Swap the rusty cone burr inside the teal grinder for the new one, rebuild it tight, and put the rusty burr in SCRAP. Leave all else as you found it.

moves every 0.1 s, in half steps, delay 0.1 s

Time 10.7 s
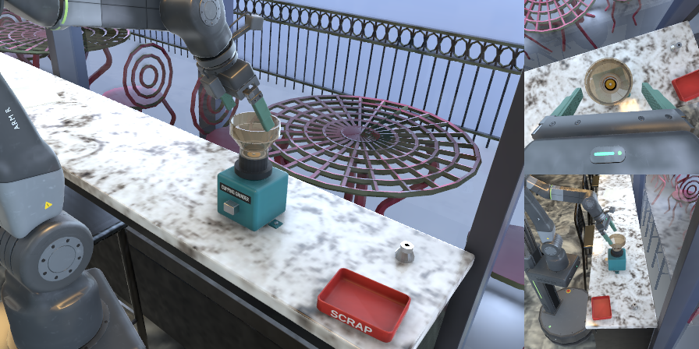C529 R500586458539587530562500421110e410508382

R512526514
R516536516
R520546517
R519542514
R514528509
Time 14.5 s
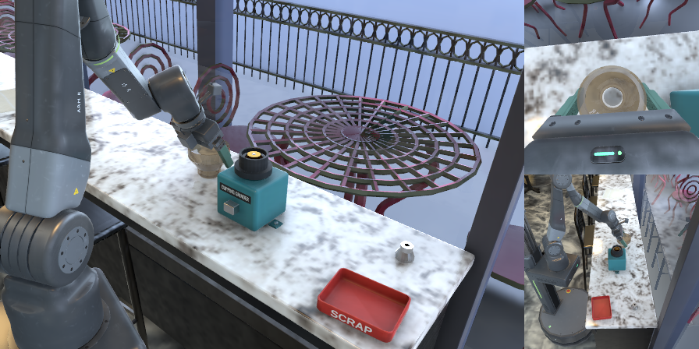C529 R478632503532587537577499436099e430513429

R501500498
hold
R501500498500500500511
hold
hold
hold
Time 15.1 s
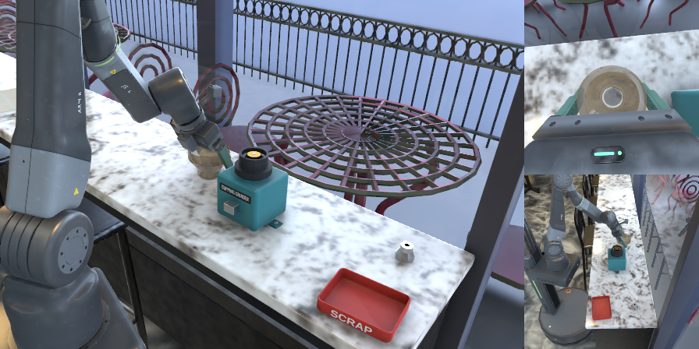C529 R478633503532587538577500436107e431513429

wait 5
R499498497
hold
hold
hold
R495482490
R487462481
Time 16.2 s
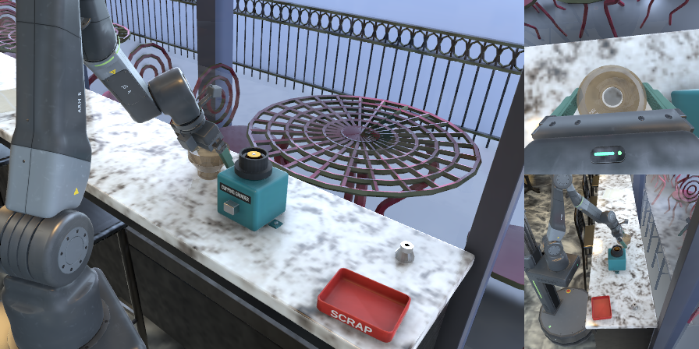C529 R478633503532587538577500436110e431513429

R478440472
R475430467501504503470
R486436464505528516500
R501452463509556530500
R517466461513576538500
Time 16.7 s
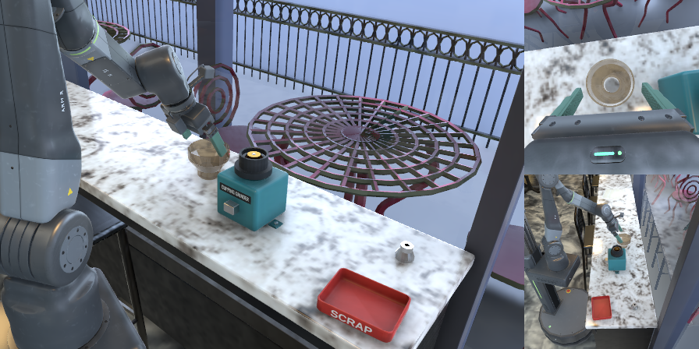C529 R474618496531588537571505430110e425508411

R526470458513586540500
R532474458513590540500
R534476458511590539500
R535480457507592536500
R535480457506594533500
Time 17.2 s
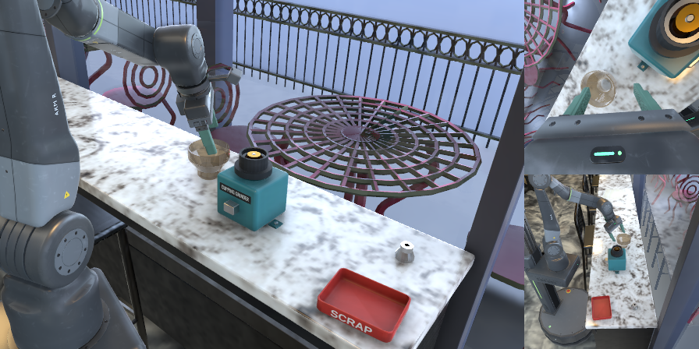C529 R480610485522594527496528404080e424507404

R537480455503594530500
R537482455501594530500
R539484458500596527500
R539484458499596523500
R539484458496598520500
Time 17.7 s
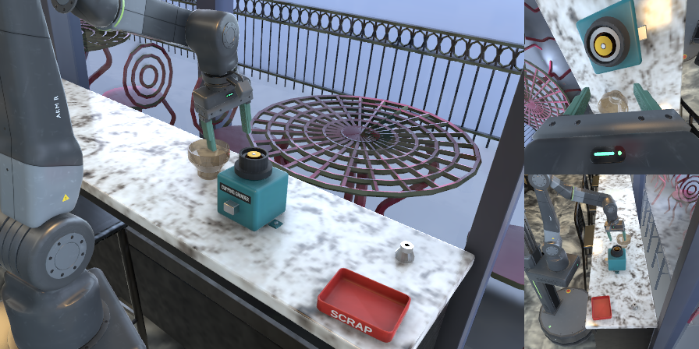C529 R490606474511598514418517446080e427508405

R537484457494596519500
R536488461493588517500
R532492464492578512500
R524500472493562508500
R514508481494542504500
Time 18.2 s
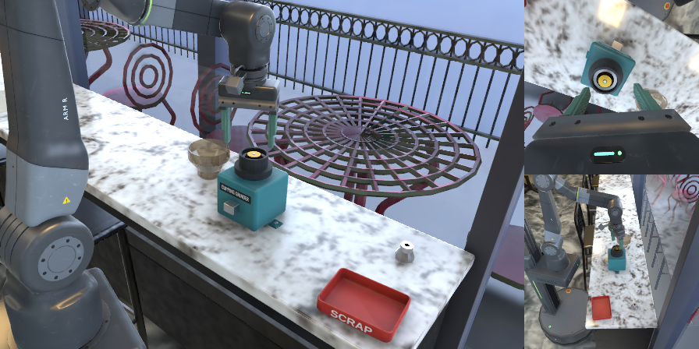C529 R500602464502600503403501526080e432508409

R505524491497522501500
R501538496
R499540497
R500530500500498500460
R498516499500500500460
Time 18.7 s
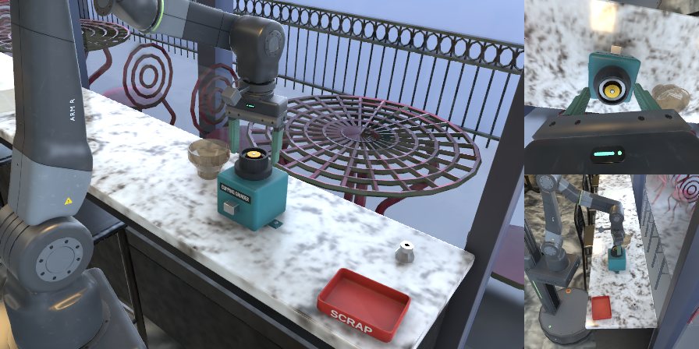C529 R502609461500600500411500545080e435509412

R498506499500500500460
R498500499500500500460
R501498498500500500490
R501498498500500500490
R501498498500500500490
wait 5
R501498498500452500500
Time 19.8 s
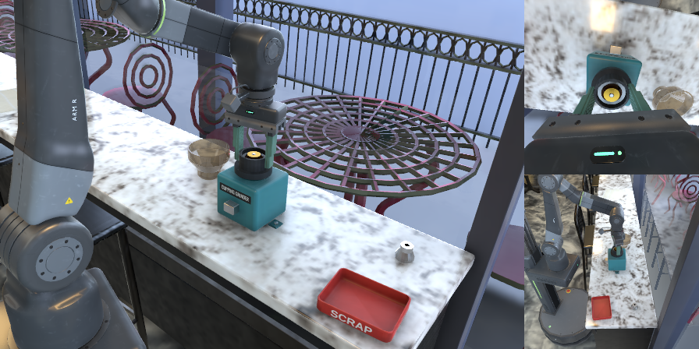C529 R502611461500600500411500545058e436509413

R501498498500406500500
R501498498500386500500
R501498498501386498500
R501498498501386498500
R501498498500386500500
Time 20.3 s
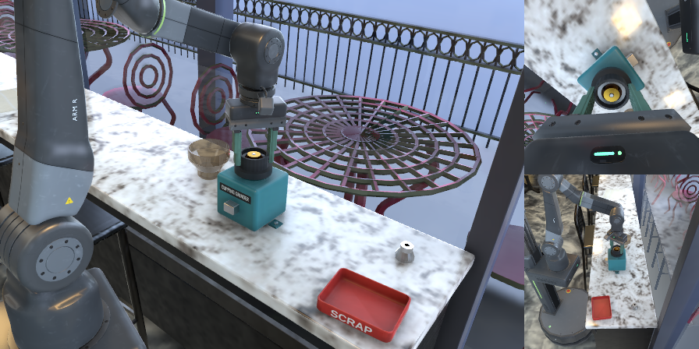C529 R502611461500600500407500462058e436509413

R501498498500386500500
R501498498501386498500
R501498498500386500500
R501498498500388500500
R501498498500388500500
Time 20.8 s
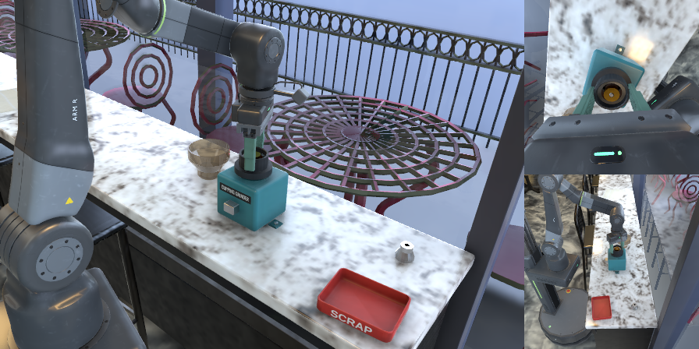C529 R502611461500600500487500401058e436510413

R501498498500386500500
R501498498502386501500
R501498498500388500500
R501498498500388500500
R501498498500386500500
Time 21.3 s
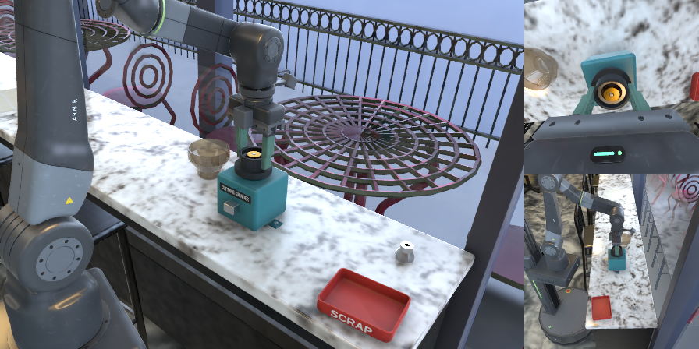C529 R502611461500600500579500438058e436510413

R501498498500386500500
R501498498500388500500
R501498498500388500500
R501498498500386500500
R501498498500386500500
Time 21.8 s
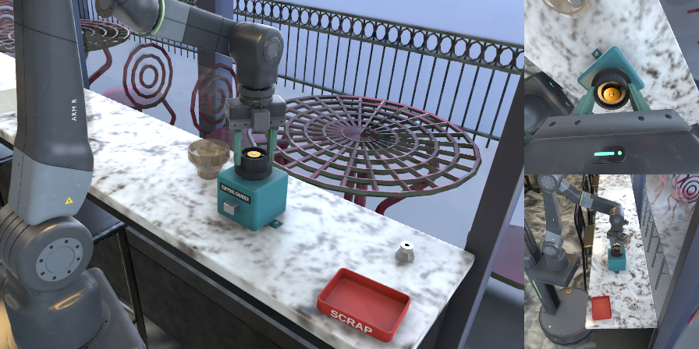C529 R502611461500600500593500537058e436509413

R501498498500394500500
R501498498500434500500
R501498498500476500500
hold
hold
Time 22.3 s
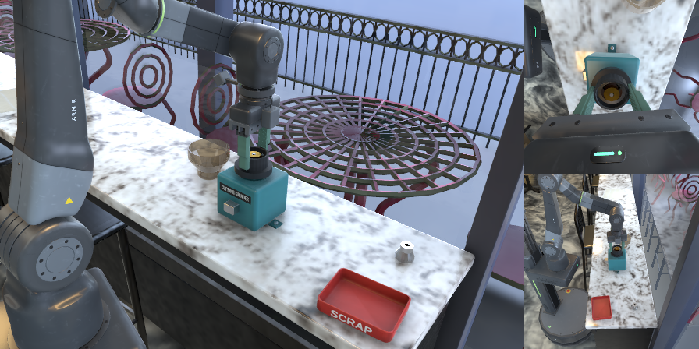C529 R502611461500600500554500584058e436509412

R501498498500500500511
hold
hold
hold
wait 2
R499500497500508500500
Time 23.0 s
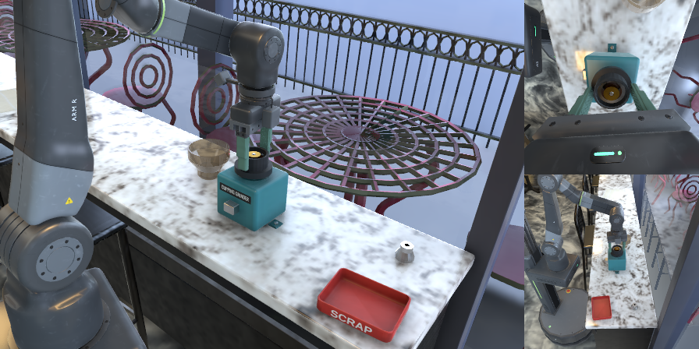C529 R502611461500600500554500584069e436509412

R499500497500548500500
R500498500500588500500
R500498500500608500500
R498500499500612500500
R499500497500614500500
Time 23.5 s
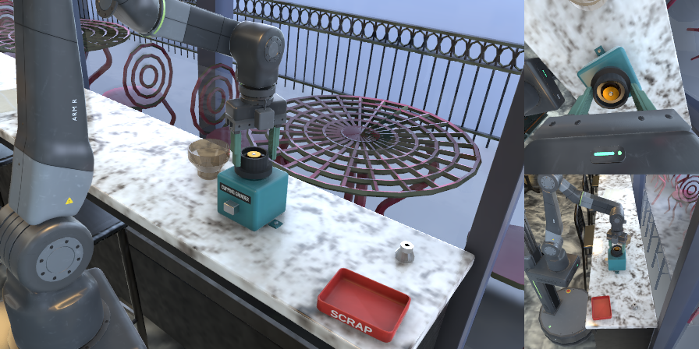C529 R503611461500600500594500535069e436509413

R498498499500614500500
R498498499500614500500
R498500499500612500500
R501500498502612501500
R501500498502614501500
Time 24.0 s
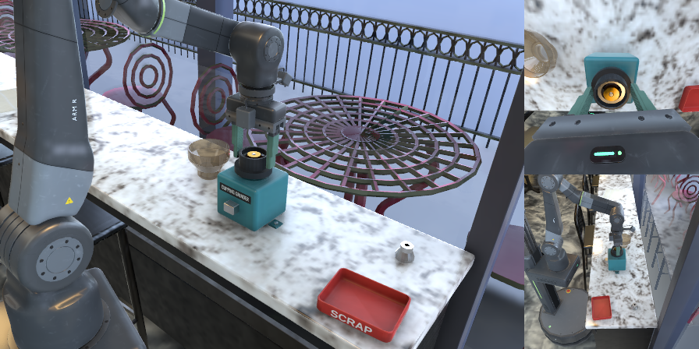C529 R502611461500600500577500436069e436509413

R499498497500614500500
R498498499500612500500
R498498499500612500500
R498500499500612500500
R500500500500614500500
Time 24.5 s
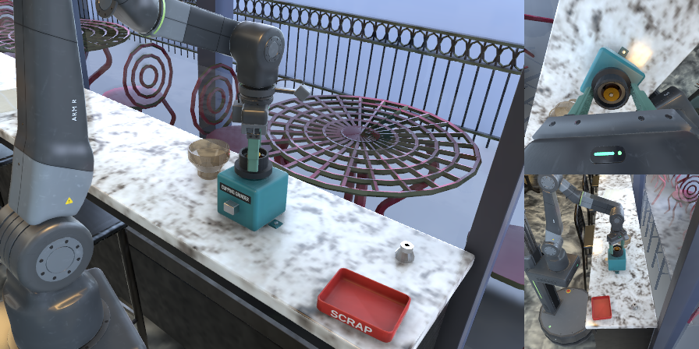C529 R502611461500600500484500401069e436509413

R500500500500614500500
R499498497500612500500
R499498497500604500500
R498500499500568500500
R498500499
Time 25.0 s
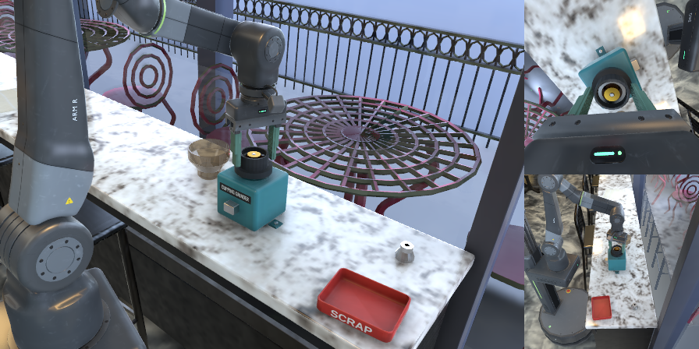C529 R502611461500600500409500459069e436509413

hold
R501498498501500498460
R501500498501500498460
R498500499500500500460
hold
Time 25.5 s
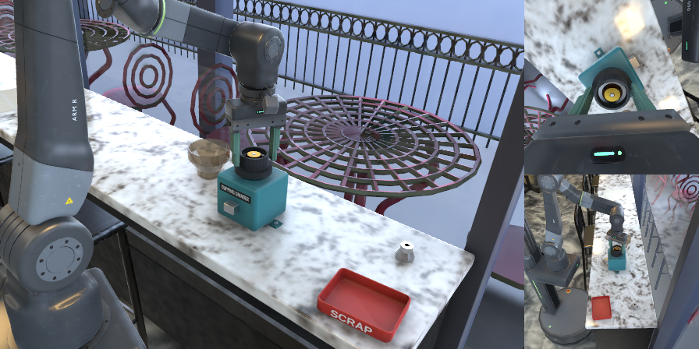C529 R502611461500600500407500464069e436509413

R498498499500500500460
R500498500500500500490
R500498500500492500490
R500498500500452500490
R500498500500410500500
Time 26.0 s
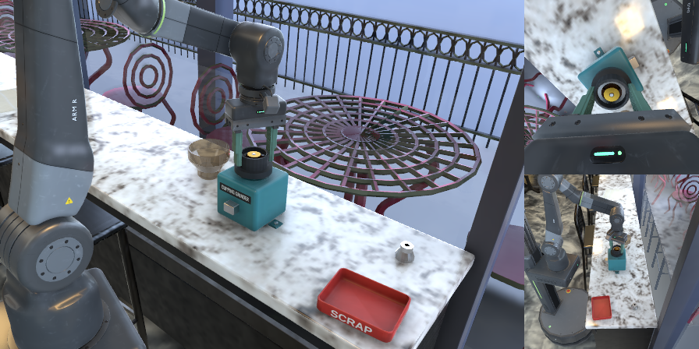C529 R502611461500600500409500458059e436509413

R500498500500392500500
R500498500500388500500
R500498500500386500500
R501498498500386500500
R501498498500388500500
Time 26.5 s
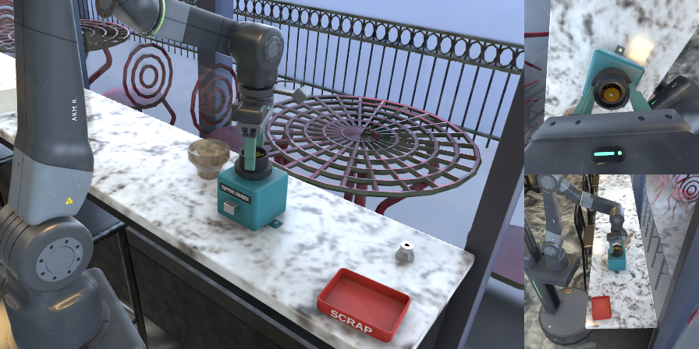C529 R502611461500600500487500401059e436509413

R501498498500388500500
R499498497500388500500
R499498497500386500500
R499498497500386500500
R501498498500388500500
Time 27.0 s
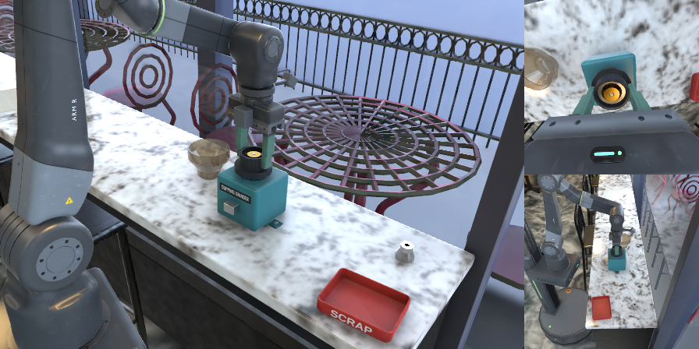C529 R502611461500600500579500439059e436509412

R501498498500388500500
R501498498500386500500
R501498498500386500500
R501498496500388500500
R501498496500388500500
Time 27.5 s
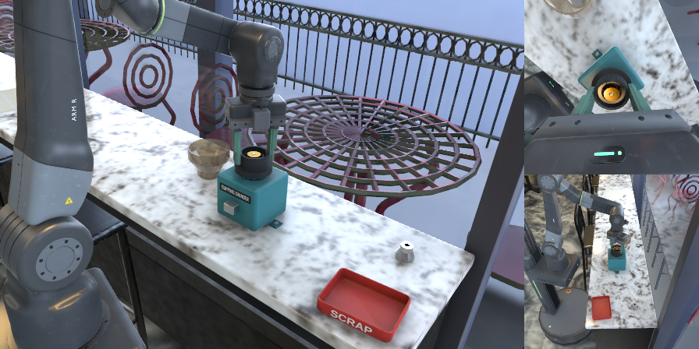C529 R502611461500600500593500538059e436509412

R501498496498386499500
R501498498498386499500
R501498498500394500500
R503498499500434500500
R503498499500476500500
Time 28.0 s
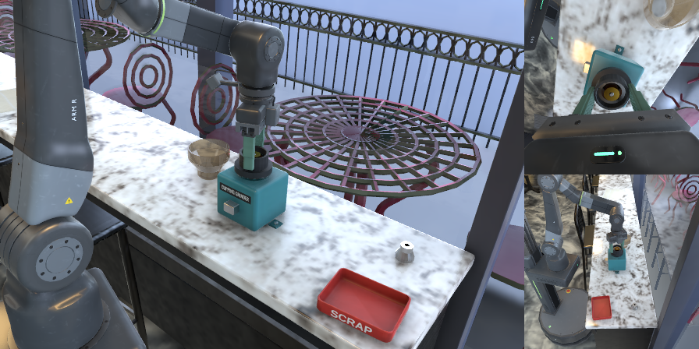C529 R502611461500600500520500598059e436509412

hold
hold
R503498499500500500510
hold
hold
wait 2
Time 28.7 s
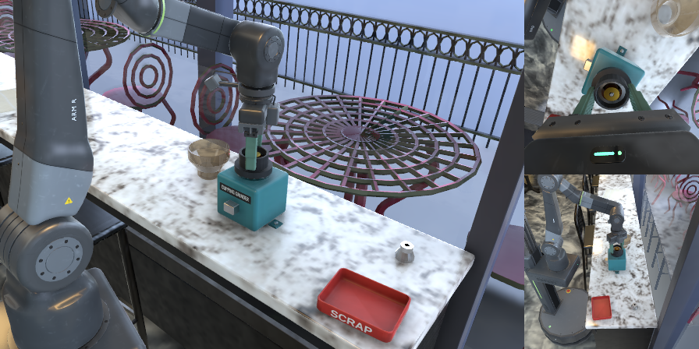C529 R502611461500600500515500599065e436509413

hold
R499500497500508500500
R499500497500548500500
R498500499500590500500
R498498499500608500500
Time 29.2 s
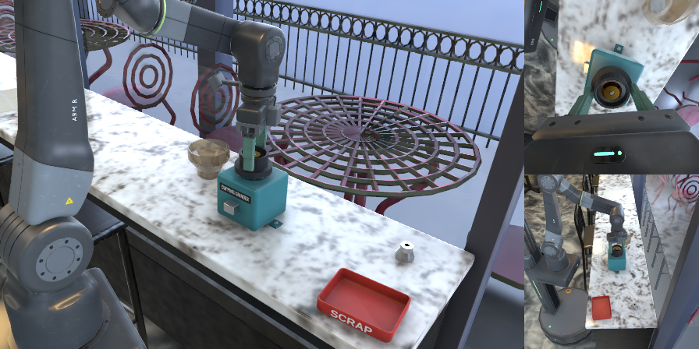C529 R503611461500600500538500592069e436509413

R498498499498612499500
R499500497498614499500
R498500499500612500500
R498500499500612500500
R500498500500614500500
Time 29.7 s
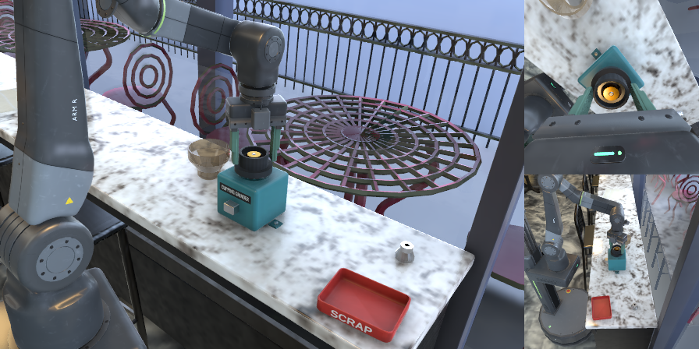C529 R502611461500600500599500515069e436509413

R501498498500614500500
R499500497500612500500
R498500499500612500500
R498498499500614500500
R498498499500614500500
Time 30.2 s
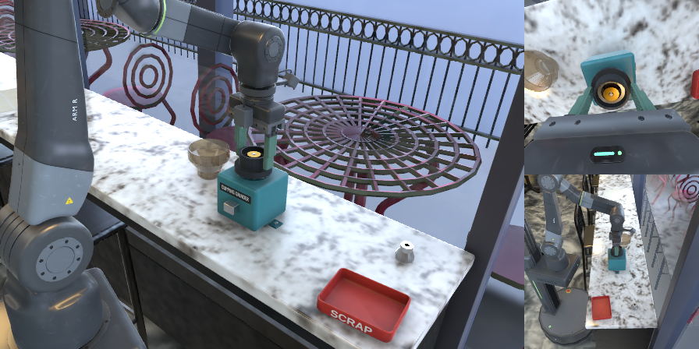C529 R502611461500600500562500422069e436509413

R499500497501612498500
R501500498501612498500
R500498500500614500500
R500498500500614500500
R498500499500604500500
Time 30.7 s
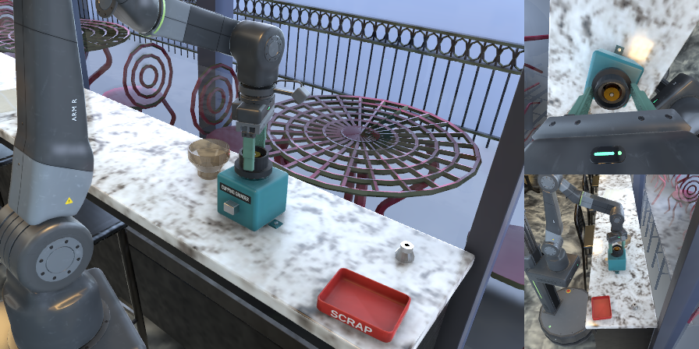C529 R502610461500600500463500407069e436509413

R499500497502566501500
hold
R499498497500504500500
R498498499500500500460
R498500499500500500460
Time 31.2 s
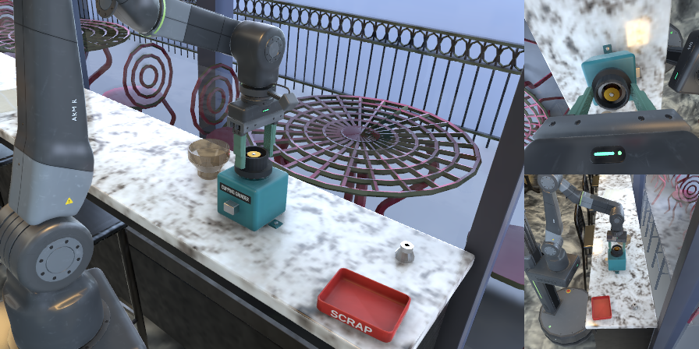C529 R502610461500600500430500429069e436509412

R500500500500500500460
hold
R500498500501500498460
R500498500500500500490
R500498500500492500490
R500498500501454498490
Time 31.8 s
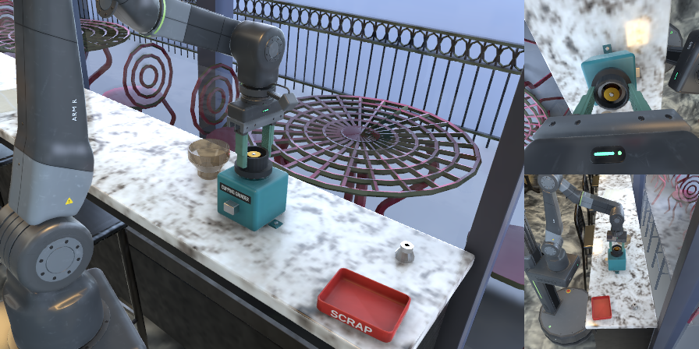C529 R502611461500600500430500429058e436509413

R500498500500414500500
R500498500500394500500
R498498499500390500500
R498496499500390500500
R499496497500390500500
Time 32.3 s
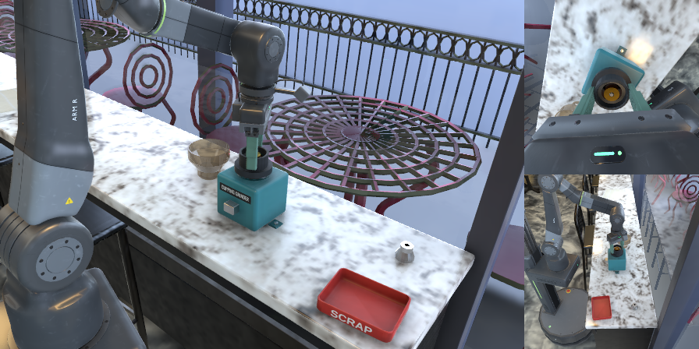C529 R502611461500600500495500400058e436509413

R499496497500390500500
R499496497500390500500
R499496497500390500500
R499496497500390500500
R499496497500390500500
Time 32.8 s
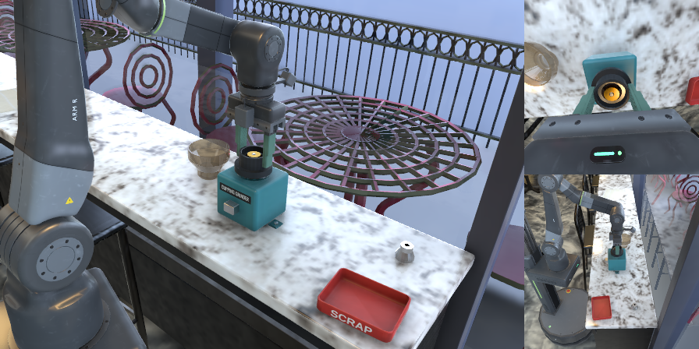C529 R502610462500600500582500443058e436509413

R499494496500390500500
R501494496500390500500
R501494496500390500500
R501494496500390500500
R501494496500390500500
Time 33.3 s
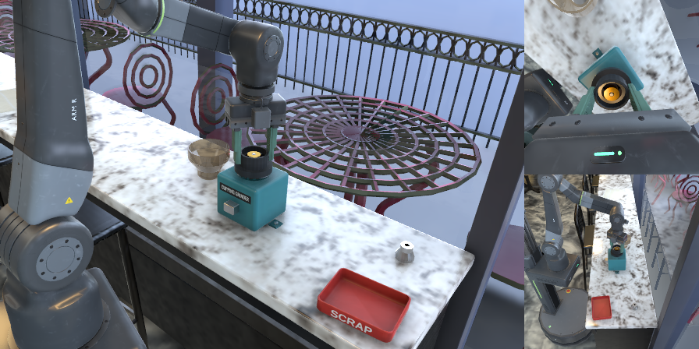C529 R502610462500600500592500540058e436509412

R501494496500390500500
R501494496500390500500
R503492497500390500500
R503492497500398500500
R503492499500436500500
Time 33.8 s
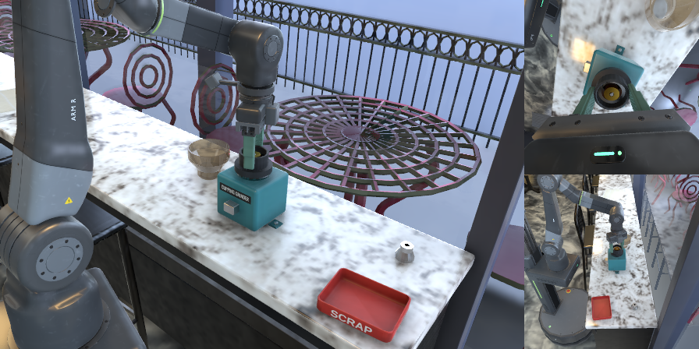C529 R502610461500600500514500599058e436509412

R501498498500476500500
hold
hold
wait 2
R498500499
R497500501
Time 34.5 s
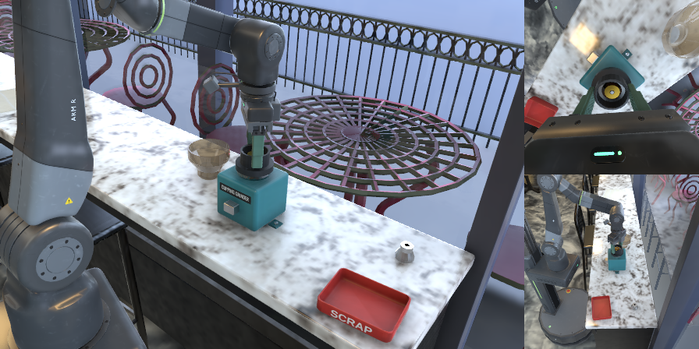C529 R502609461500600500485500599058e436509412

hold
hold
hold
R499478497
R499456497
R499446497
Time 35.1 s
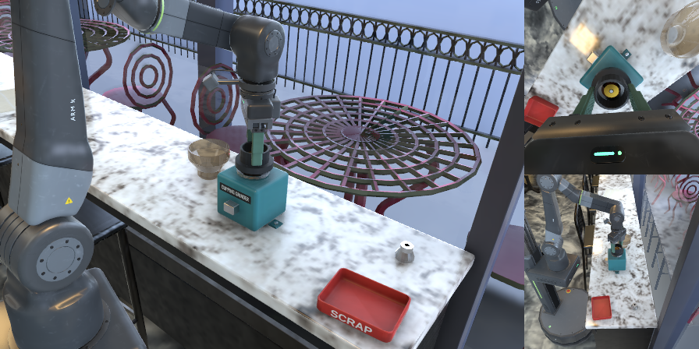C529 R502607461500600500485500599058e435509412

R501448498500502500500
R509460486500510500500
R518476470500520500500
R534488446500534500500
R549500425500546500500
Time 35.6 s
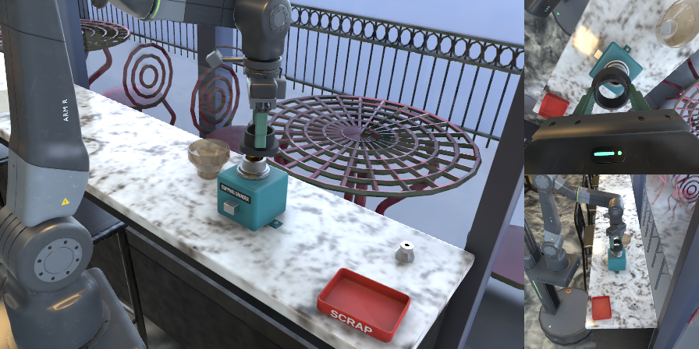C529 R505597457500600500496500600058e433508408

R557518415498554499500
R555536415498558499500
R550554422498558499500
R545570432500558500500
R534586446498556499500
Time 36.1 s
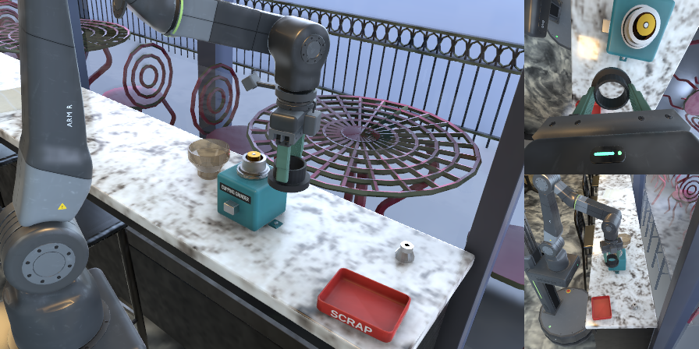C529 R520605436500600500545500589058e439509407

R525594460498556499500
R514594475498552499500
R507586485501546498500
R502570492501532498500
R499556497500520500500
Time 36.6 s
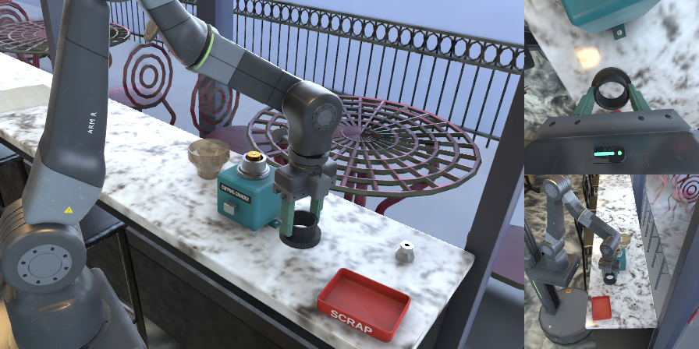C529 R525629428500600500581500559058e453513411

R498540499500510500500
R498528499
R498512499
hold
R498500499
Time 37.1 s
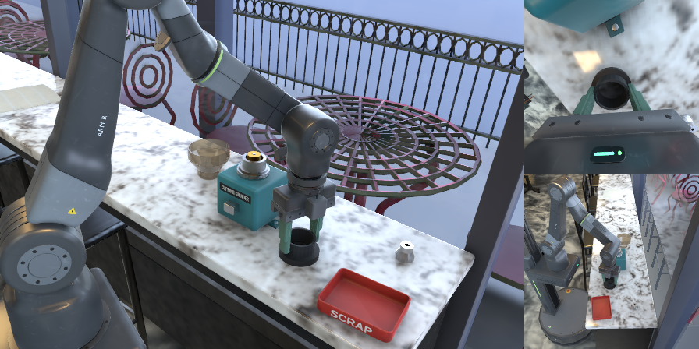C529 R525638428500600500584500554058e459516414

hold
R498500499500500500522
hold
hold
hold
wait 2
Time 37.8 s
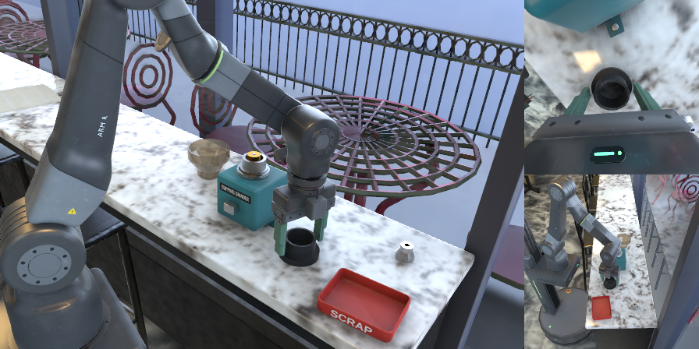C529 R525638428500600500584500554080e459516414

R498480499
R497460501501504498490
R494436504504518495500
R491420510509534492500
R479412525514556488500
R466416540522572484500
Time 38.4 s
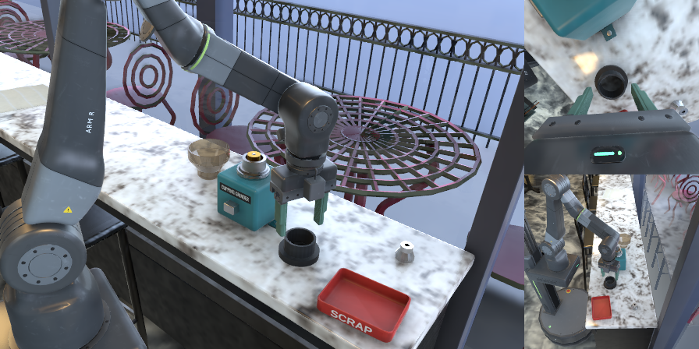C529 R525626429503600503591496542070e450512410

R452426552526576485500
R446436558529578488500
R444446564534578492500
R441452567538576493500
R443460566537570495500
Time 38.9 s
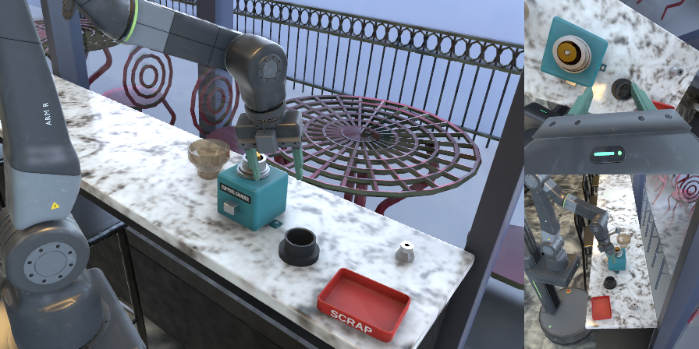C529 R512607443523596518594483472070e425507399

R447468561536562499500
R458482552531550502500
R470494541525538502500
R487510527516524501500
R503526518508510501500
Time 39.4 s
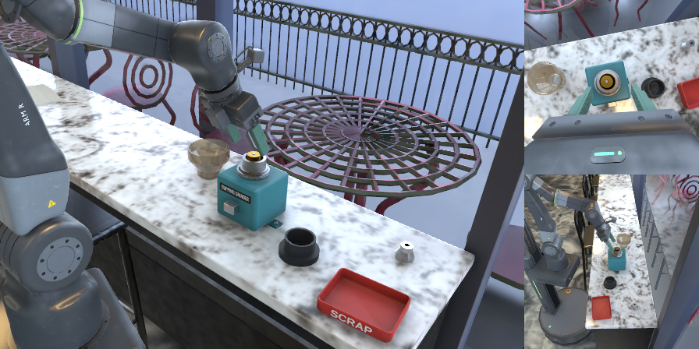C529 R500600458537588529567497425070e414507388

R514542515
R517550514
R515544511
R510530507500500500460
R504514501500500500460
